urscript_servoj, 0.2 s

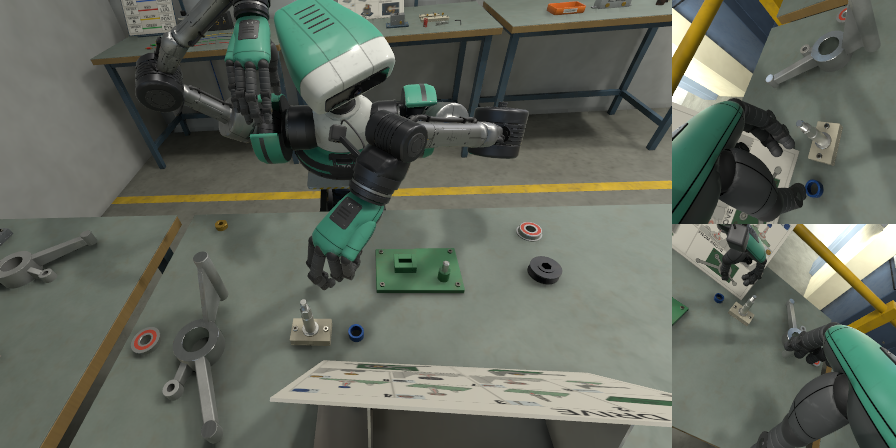R joints 164 40 -73 102 -71 113 -112, 381 -107 314, -1 1 -100, 100 0 -1, 96, tips 15 -12 123, 21 106 124, 4 106 125, -13 107 122, -28 104 102. L joints 132 25 -83 71 102 -75 2, 644 23 153, -1 1 -100, -68 74 1, 36, tips 15 -21 124, 24 -72 125, 6 -72 125, -10 -40 66, -21 -39 60. Torso joints 87. Base. Camera 980 77 573, -72 -11 -69, -6 99 -9
servoj([2.8577, 0.7016, -1.2765, 1.7823, -1.2319, 1.9748, -1.9535]) # right
rq_move(0) # right
set_thumb([0.015, -0.012, 0.123]) # right
set_index([0.021, 0.106, 0.124]) # right
set_middle([0.004, 0.106, 0.125]) # right
set_ring([-0.013, 0.107, 0.122]) # right
set_little([-0.028, 0.104, 0.102]) # right
servoj([2.3089, 0.4406, -1.4420, 1.2353, 1.7881, -1.3135, 0.0343]) # left
rq_move(158) # left
set_thumb([0.015, -0.021, 0.124]) # left
set_index([0.024, -0.072, 0.125]) # left
set_middle([0.006, -0.072, 0.125]) # left
set_ring([-0.010, -0.040, 0.066]) # left
set_little([-0.021, -0.039, 0.060]) # left
set_torso([0.087])
set_base([0.000, 0.000, 0.0000])

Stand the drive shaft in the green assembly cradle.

servoj([2.8588, 0.7007, -1.2757, 1.7818, -1.2309, 1.9751, -1.9523]) # right
servoj([2.2638, 0.2723, -1.4163, 1.0285, 1.7924, -1.2957, -0.1117]) # left
set_index([0.024, -0.073, 0.125]) # left
set_ring([-0.010, -0.040, 0.067]) # left
